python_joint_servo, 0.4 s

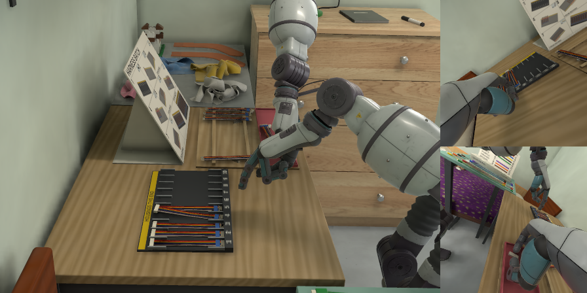R joints 98 53 -141 120 12 -10 47, 396 -151 10, 0 5 -100, 28 96 5, 4, tips 24 40 133, 27 75 135, 8 54 92. L joints 7 28 -28 133 -1 -85 39, 448 131 78, -2 1 -100, -100 -2 2, 0, tips 44 -96 117, 40 -136 150, 7 -50 81. Torso joints 543. Base. Camera 594 1237 697, -1 -91 -42, -100 0 3
right.servo_j([1.709, 0.933, -2.467, 2.103, 0.215, -0.171, 0.824])
right.gripper.move(0.004)
right.move_thumb(0.024, 0.040, 0.133)
right.move_index(0.027, 0.075, 0.135)
right.move_middle(0.008, 0.054, 0.092)
left.servo_j([0.123, 0.491, -0.487, 2.327, -0.012, -1.485, 0.686])
left.gripper.move(0.000)
left.move_thumb(0.044, -0.096, 0.117)
left.move_index(0.040, -0.136, 0.150)
left.move_middle(0.007, -0.050, 0.081)
torso.move(0.543)
base.move(0.000, 0.000, 0.000)

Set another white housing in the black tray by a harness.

right.servo_j([1.705, 0.934, -2.464, 2.103, 0.213, -0.171, 0.823])
right.gripper.move(0.000)
right.move_thumb(0.024, 0.044, 0.133)
right.move_index(0.027, 0.071, 0.135)
right.move_middle(0.008, 0.055, 0.093)
left.move_middle(0.007, -0.050, 0.080)
